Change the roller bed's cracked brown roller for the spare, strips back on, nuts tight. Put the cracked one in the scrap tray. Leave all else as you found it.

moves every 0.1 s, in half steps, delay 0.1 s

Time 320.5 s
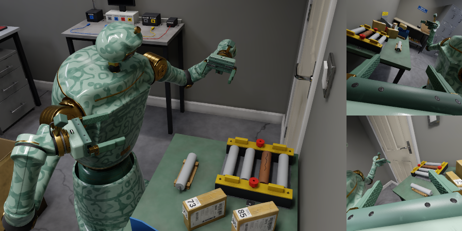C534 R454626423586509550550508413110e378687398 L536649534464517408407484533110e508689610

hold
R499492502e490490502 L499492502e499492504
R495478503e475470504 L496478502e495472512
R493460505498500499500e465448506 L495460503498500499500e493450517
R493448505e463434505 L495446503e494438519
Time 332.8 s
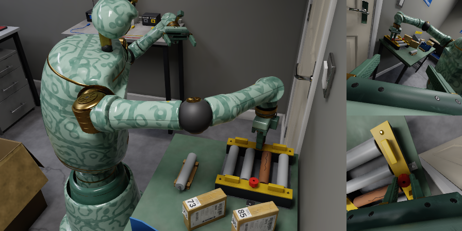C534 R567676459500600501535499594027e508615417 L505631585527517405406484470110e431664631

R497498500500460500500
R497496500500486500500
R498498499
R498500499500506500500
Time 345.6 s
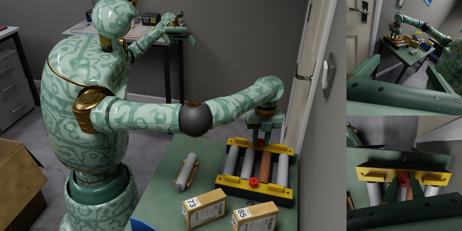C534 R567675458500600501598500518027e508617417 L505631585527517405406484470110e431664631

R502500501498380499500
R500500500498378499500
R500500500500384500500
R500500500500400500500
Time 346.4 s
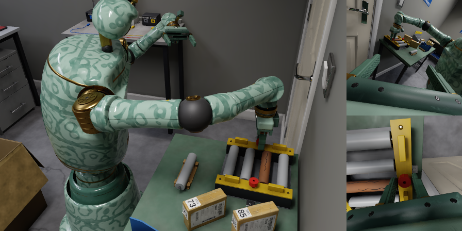C534 R567676458500600501517499599037e508614417 L505631585527517405406484470110e431665631

R500498500500506500500
R500498500500526500500
R499498502500554500500
R497498500500586500500
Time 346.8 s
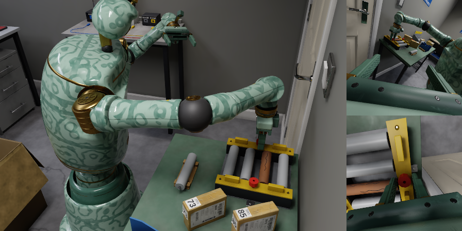C534 R567675459500600501535499594037e508614417 L505631585527517405406484470110e431665631

R498500499500608500500
R498500499500618500500
R500500500501620498500
R500498500500620497500e501518496
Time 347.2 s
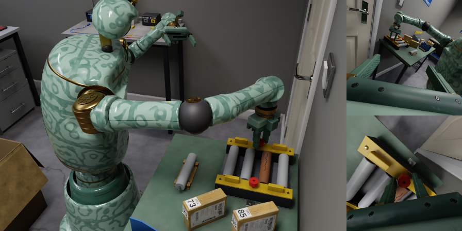C534 R567676459500600501592500539037e508616417 L505631585527517405406484470110e431665631

R500498500500622500500
R497500500500622500500
R497500500500622500500
R500500500501620498500
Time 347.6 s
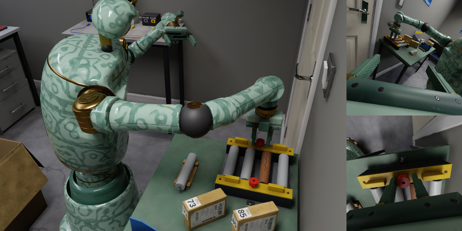C534 R567676459500600501589501454037e508619417 L505631585527517405406484470110e431664631

R500498500501620498500
R497498500500620500500
R498498499500620500500
R500500500500620500500
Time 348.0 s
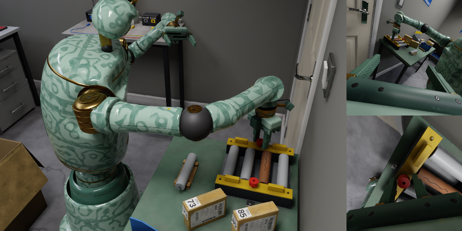C534 R567675458500600501522501403037e508621416 L505631585527517405406484470110e431664631

R500500500500620500500
R499500502500622500500
R499498502498620499500
R497498500500620500500
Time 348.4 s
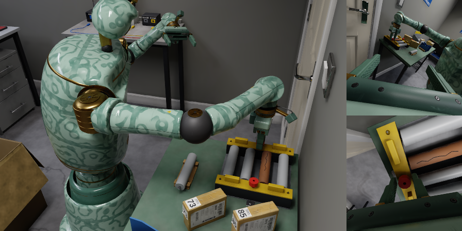C534 R567676459500600501440501420037e508624416 L505631585527517405406484470110e431664631

R500498500501618498500
R498500499501620498500
R498500499500622500500
R500498500500622500500e500524506
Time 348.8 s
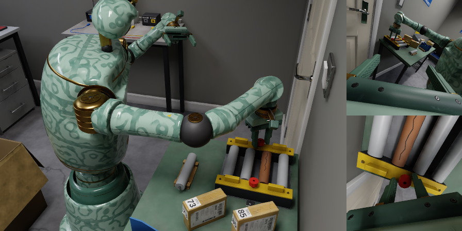C534 R567676458500600501400500494037e508627416 L505631585527517405406484470110e431664631

R499498502500620500500
R499500502500618500500
R499500502500616500500
R500500500500600500500
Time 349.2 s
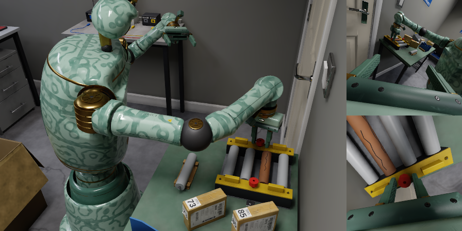C534 R567676459500600501430500572037e508631418 L505631585527517405406484470110e431664631

R498498499501574498463
R498498499500542500500
hold
hold
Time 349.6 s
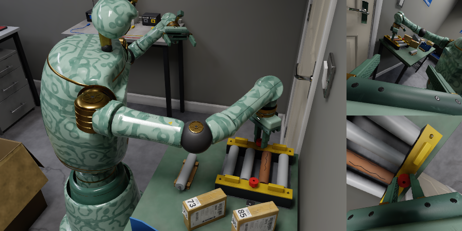C534 R567675459500600501459499591026e508633418 L505631585527517405406484470110e431664631

hold
hold
R498500499500474500500
R498500499500444500500
R498500499500412500500
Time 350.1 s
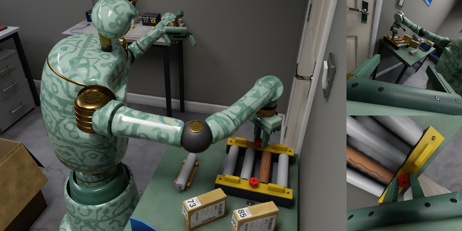C534 R567675459500600501443499582026e508632418 L505631585527517405406484470110e431664631

R498500499500390500500
R498500499500382500500
R500500497499380502500
R500500497497378500500
